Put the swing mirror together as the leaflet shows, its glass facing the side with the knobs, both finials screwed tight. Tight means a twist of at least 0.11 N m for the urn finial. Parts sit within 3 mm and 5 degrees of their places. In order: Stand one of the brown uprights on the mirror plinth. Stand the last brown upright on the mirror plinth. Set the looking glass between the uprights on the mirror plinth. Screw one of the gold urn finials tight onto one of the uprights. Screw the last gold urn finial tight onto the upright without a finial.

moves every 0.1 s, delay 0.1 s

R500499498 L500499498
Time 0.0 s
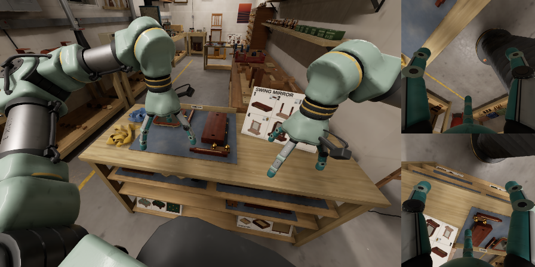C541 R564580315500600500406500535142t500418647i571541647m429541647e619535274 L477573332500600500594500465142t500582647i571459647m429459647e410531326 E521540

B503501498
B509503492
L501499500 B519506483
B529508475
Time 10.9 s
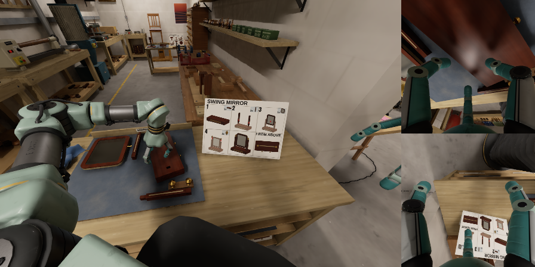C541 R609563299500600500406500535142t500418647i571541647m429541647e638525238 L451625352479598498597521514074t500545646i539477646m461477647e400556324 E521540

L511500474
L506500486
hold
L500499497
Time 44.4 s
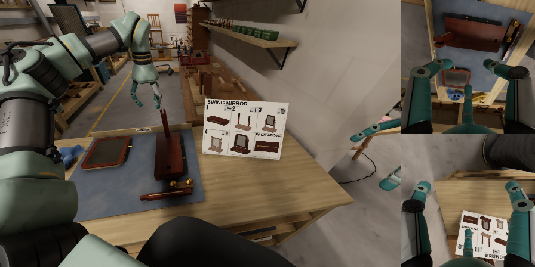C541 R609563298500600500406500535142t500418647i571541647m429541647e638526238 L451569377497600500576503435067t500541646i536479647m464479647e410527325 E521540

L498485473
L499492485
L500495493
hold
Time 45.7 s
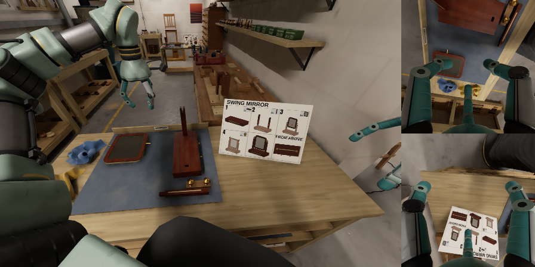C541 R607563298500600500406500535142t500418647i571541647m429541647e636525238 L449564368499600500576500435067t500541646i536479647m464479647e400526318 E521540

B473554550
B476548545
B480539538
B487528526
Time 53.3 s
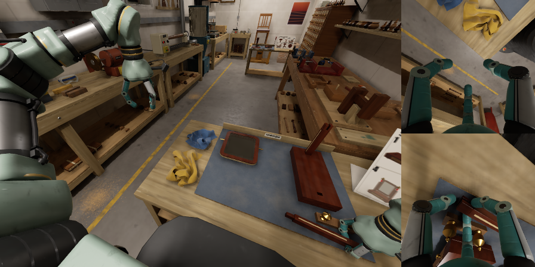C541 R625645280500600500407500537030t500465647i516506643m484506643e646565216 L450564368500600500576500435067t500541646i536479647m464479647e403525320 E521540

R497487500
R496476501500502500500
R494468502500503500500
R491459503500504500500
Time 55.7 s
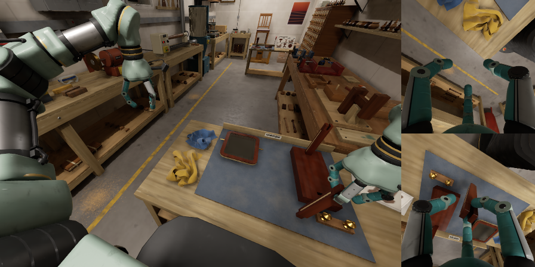C541 R594590294500600499409500542030t500465647i516506643m485506643e640542243 L450564368500600500576500435067t500541646i536479647m464479647e403525319 E521540

R510490506500499499500
R519482514499498497500
R526477521498496496500
R534475528498495495500
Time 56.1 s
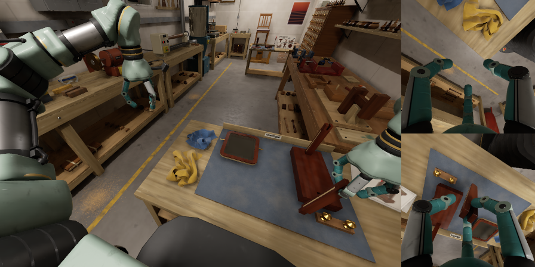C541 R598587297502600499409502540030t500465647i516506643m485506643e640540243 L450564368500600500576500435067t500541646i536479647m464479647e403525320 E521540

R538479531497495494500
R541489533497494494500
R541499533497494494500
R537509529498495494500
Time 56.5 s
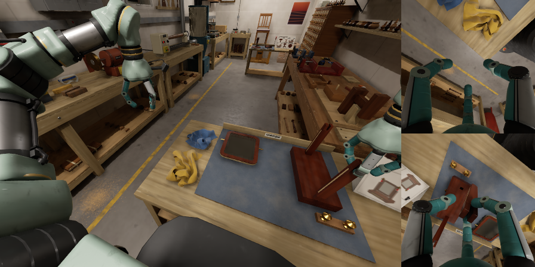C541 R613581310509599495406510533030t500465647i516506643m485506643e636531249 L450564368500600500576500435067t500541646i536479647m464479647e403525319 E521540

R530513523499496495500
R519513514
R510510506500499498500
R503506501
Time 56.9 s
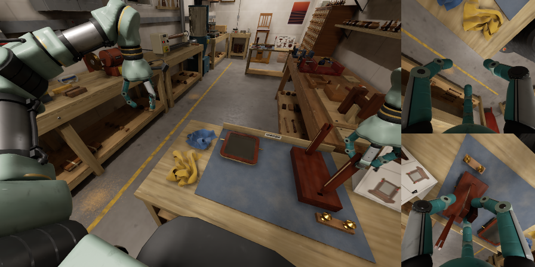C541 R621586317513599494406514530030t500465647i516506643m485506643e634533253 L450564368500600500576500435067t500541646i536479647m464479647e403525319 E521540

hold
hold
hold
R499501499
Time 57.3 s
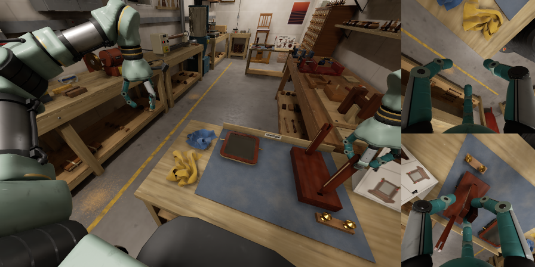C541 R621587317514599494406515530030t500465647i516506643m485506643e634533253 L450564368500600500576500435067t500541646i536479647m464479647e403525319 E521540

R499503498501500500500
R499504498
R499504497
R499503498
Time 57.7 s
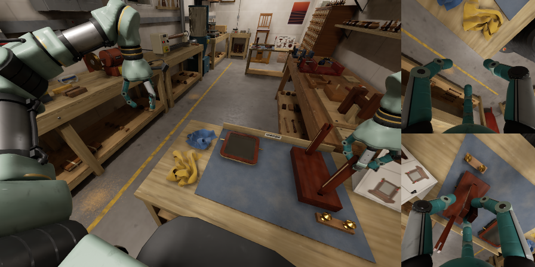C541 R621588317514599494406515530030t500465647i516506643m485506643e634534253 L450564368500600500576500435067t500541646i536479647m464479647e403525319 E521540

R499501498501500500500
hold
hold
hold
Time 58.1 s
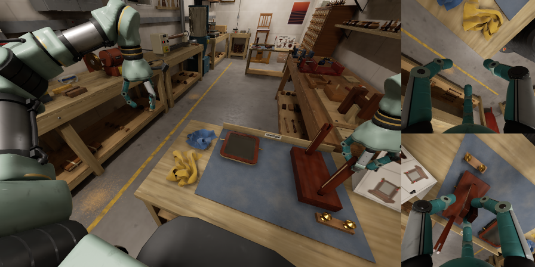C541 R621589317514599495406515530030t500465647i516506643m485506643e635535252 L450564368500600500576500435067t500541646i536479647m464479647e403525319 E521540

hold
R500500498
R500501498
R500503498
R500504498
R500505498
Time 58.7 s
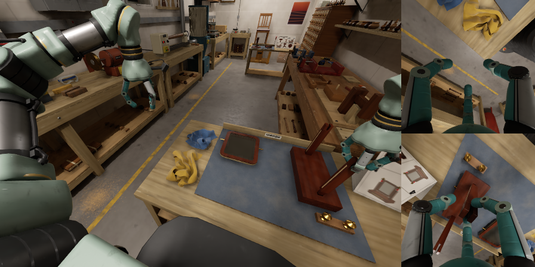C541 R621589317514599495406515530030t500465647i516506643m485506643e635535252 L450564368500600500576500435067t500541646i536479647m464479647e403525319 E521540

R500505498
R500505499
R500505499
R500505499
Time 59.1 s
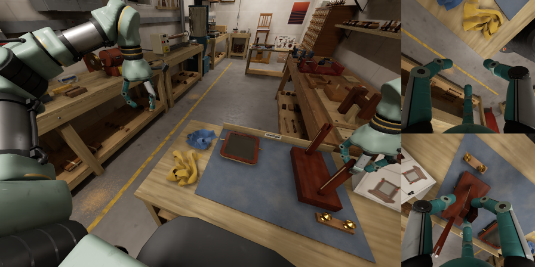C541 R621592316514599495406515530030t500465647i516506643m485506643e635536252 L450564368500600500576500435067t500541646i536479647m464479647e403525319 E521540

R500505498
R500505498
R500505498
R500505499
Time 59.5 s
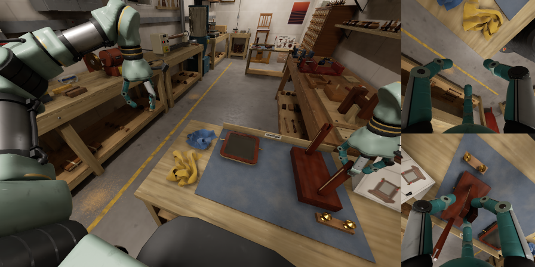C541 R621594316514599495406515530030t500465647i516506643m485506643e636538252 L450564368500600500576500435067t500541646i536479647m464479647e403525319 E521540

R500505499
R499505499
R499504499
R500503499
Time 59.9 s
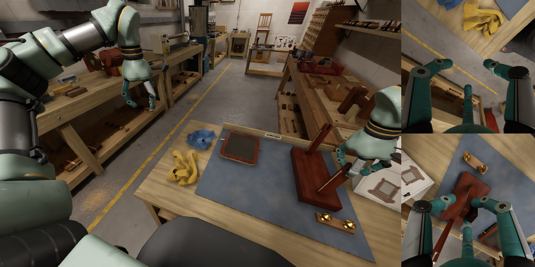C541 R621596316514599495406515530030t500465647i516506643m485506643e636539252 L450564368500600500576500435067t500541646i536479647m464479647e403525319 E521540

hold
R500499499
hold
R500499498
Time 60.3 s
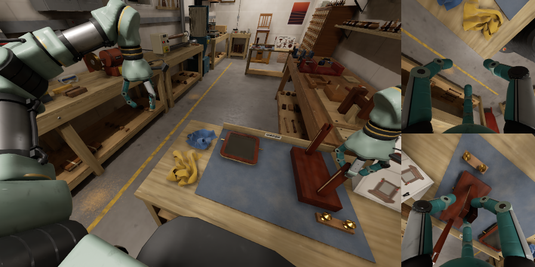C541 R621596317514599495406514530029t500465647i516506642m485506643e636539253 L450564368500600500576500435067t500541646i536479647m464479647e403525319 E521540

hold
hold
hold
Ri492499497m508499497 L505502501501499499500t500504500i503499500m498499500
R500498499i497500499m503500499 L512507505503497498500t500512500i510494500m490494500
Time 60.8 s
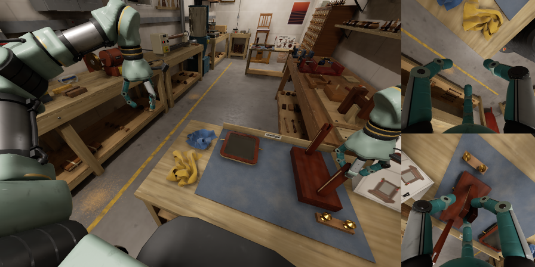C541 R621596317514599495406515530029t500465647i516506642m485506643e636539252 L450564368500600500576500435067t500541646i536479647m464479647e403525319 E521540

R500494499t500499500i501500500m499500500 L523515512505495497500t500516500i514492500m486492500
R500488499t500498500i502501500m498501500 L533521518507493495500
R500478499500499500500t500496500i502502500m498502500 L542527523508491493500
R500470501500498500500t500495500i503502500m497502500 L547531526509489491500
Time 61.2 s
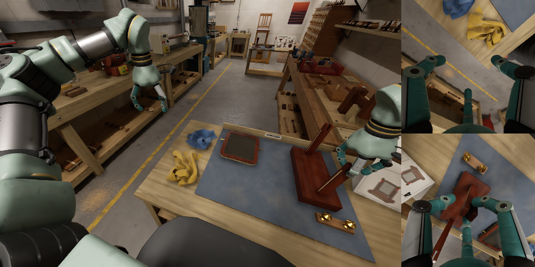C541 R621593317514599495406515530034t500463647i518507643m482507643e635537252 L461571375504600508581501441098t500557646i549472647m451471647e407531324 E521540

R497467507501492500500t500490500i515510503m485510503 L550533527510488491500
R495469515503485500500t500483499i523515503m477516503 L551534527510488490500
R491479526505474500500t500479500i527518503m473518503 L551534528510488490500
R488490536506466499500t500486500i520513501m480513501 L550534528509489489500
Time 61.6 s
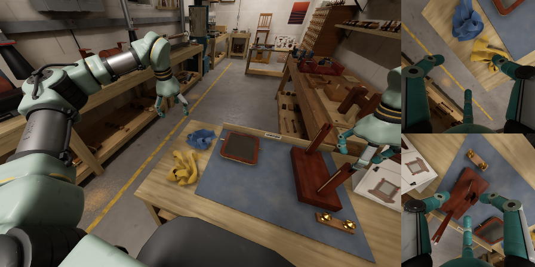C541 R619583321514599500402514515079t500445647i538521646m462521647e633531254 L478583385513597520588498453100t500558646i550471647m450471647e415541331 E521540

R486501544507458498500t500496500i511508500 L551534529509489489500
R484508549508455496500t500502500i505504500m495504500 L551534529509489489500
R484516550508453494500m498502500 L551534528509489488500
R484522550509453492500 L551534528509489488500
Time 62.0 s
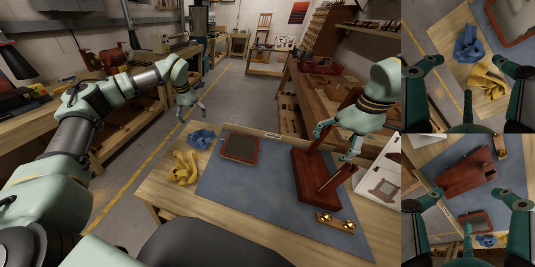C541 R615584336513598513406517472099t500441647i549528647m451528647e630532260 L494594395521593530593491463100t500558646i550471647m450471647e423548335 E521540

R484528550509453490500 L550534528509489488500
R483531550510454488500 L550534528508490488500
R483534550510454486500 L550534528508490487500
R484534550510455484500 L551534529508490487500
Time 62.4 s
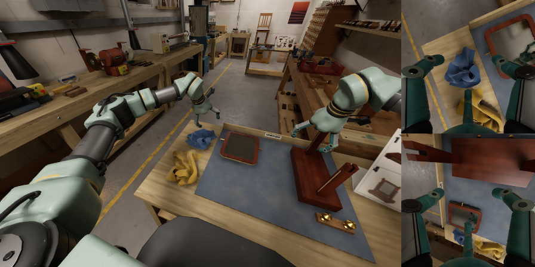C541 R609594354512594531438532428099t500442647i550529647m450529647e625539268 L512606405529586541595481474100t500558646i550471647m450471647e436560339 E521540

R484535550510456482500 L551535529508490487500
R484534551510457480500 L550534529508491487500
R484535550510458478500 L546532526507491487500
R484535550510459476500 L542528523506492488500
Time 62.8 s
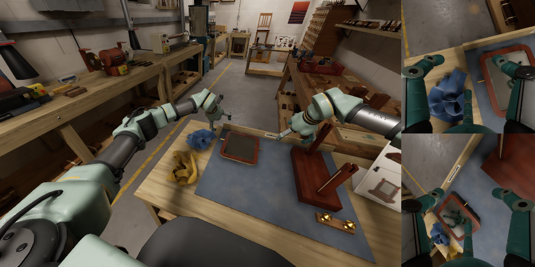C541 R603606373511587547490548413099t500442647i550529647m450529647e619549276 L530618416536577552593468483100t500558646i550471647m450471647e452572339 E521540

R484535550510460474500 L532521517505494491500
R483534550510461473500 L522515512504496494500
R484532547510464473500 L510507506503498497500
R485529541510469474500 L504501502502499498500
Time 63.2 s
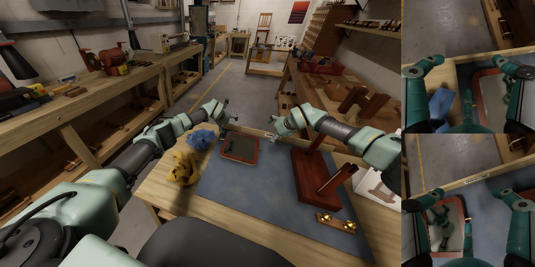C541 R596620394509577563551551431099t500442647i550529647m450529647e605562288 L541627423540571558590459487100t500558646i550471647m450471647e469580336 E521540

R489522531508477479500
R492515521506484485500 L499498497
R496507510504491492500
R499502502502496496500
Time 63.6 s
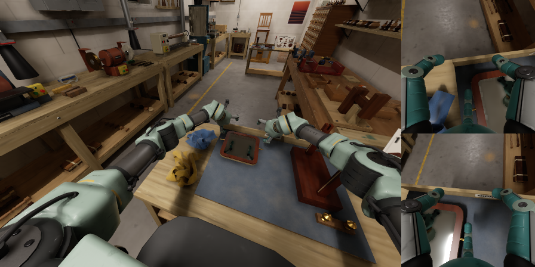C541 R594627403508570571575542450100t500442647i550529647m450529647e596569292 L542627423541570559590458487100t500558646i550471647m450471647e469580336 E521540

R500499498
hold
hold
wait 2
R498498496
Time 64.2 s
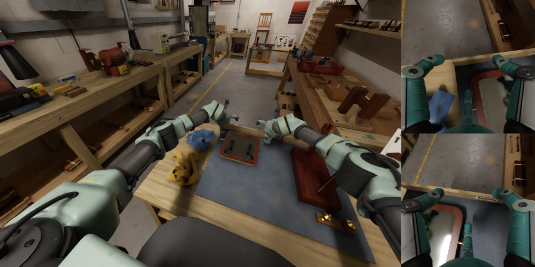C541 R594627404508569571576542451100t500442647i550529647m450529647e595570292 L542627423541570559590458487100t500558646i550471647m450471647e469580336 E521540

R498497495 L499497497
hold
hold
hold
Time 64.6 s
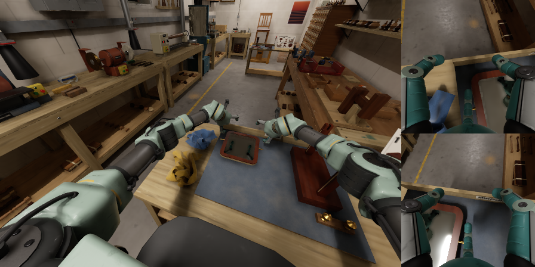C541 R593627403508569571576542451100t500442647i550529647m450529647e596569292 L542626423541570559590458487100t500558646i550471647m450471647e469580336 E521540

R499500497 L499500498
R499503497 L499502497
R498507497 L499507497
R498510496500501500500 L499510497
R498512496 L498513497
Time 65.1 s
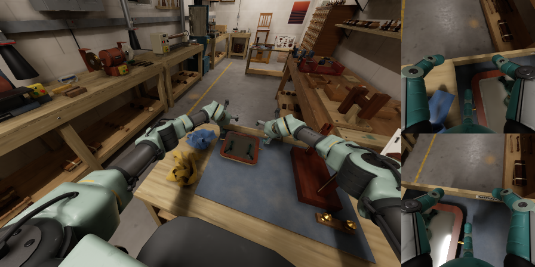C541 R593628403508570571576542450100t500442647i550529647m450529647e595571292 L542628423541570559590458487100t500558646i550471647m450471647e469581336 E521540

R499513496 L499513497
R500511497 L499510497
R500507497 L499507497
R499503497
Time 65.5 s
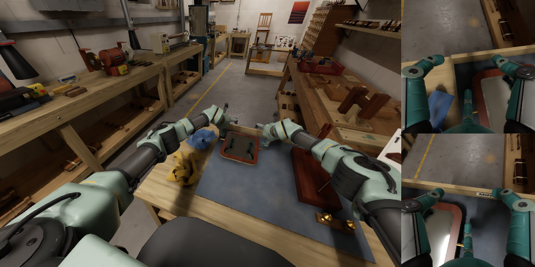C541 R593633403509570571576542450100t500442647i550529647m450529647e594573292 L542633423541570559590458487100t500558646i550471647m450471647e470583335 E521540

hold
hold
hold
R497498497 L501498497
R495498498 L503498496
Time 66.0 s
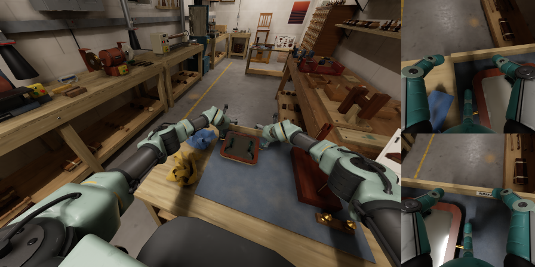C541 R593634403509570571576542450100t500442647i550529647m450529647e593574293 L541634423541570559590458487100t500558646i550471647m450471647e471584335 E521540

R492498499 L506498495
R490498500 L509497493
R488497500 L510497492
R488495500 L511495492
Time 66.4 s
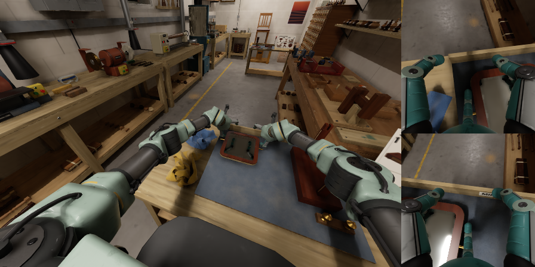C541 R591634404509570571576542450100t500442647i550529647m450529647e591574293 L543634423541570559590458487100t500558646i550471647m450471647e472584334 E521540

R489491500 L509491492
R490486499m498497500 L508486492
R491479496m499496500 L506479491m499505500
R492472493m499494500 L503472490
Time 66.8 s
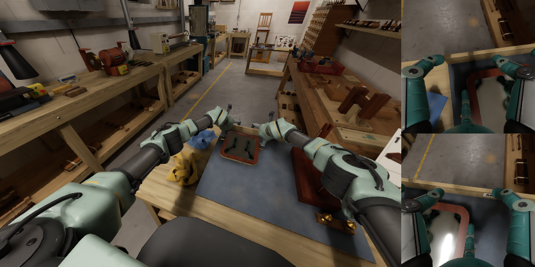C541 R589632405509570571576541450101t500442647i550529647m452536646e591572294 L546632421540570559590459487101t500558646i550471647m452463647e472582335 E521540

R491465490m499492500 L501465488m498509500e491490505
R491461487m498490501 L499461485m497511500e488489506
R489459484m497489501 L497458482m497512500
R489458481m497487501 L496457479m496513500
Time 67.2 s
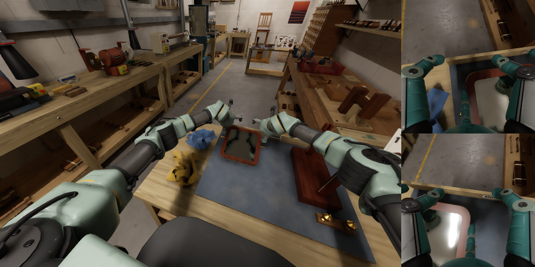C541 R587621402510570571576541450101t500442647i550529647m452537646e598563292 L545621418540570559590459487101t500558646i550471647m453463646e466578337 E521540

R487459478m497486500 L495458475m496514500
R486461475m496486500 L495460473m496514500
R485463472m496485500 L494462470m496515500
R484466470m495484500 L493465467m495516500
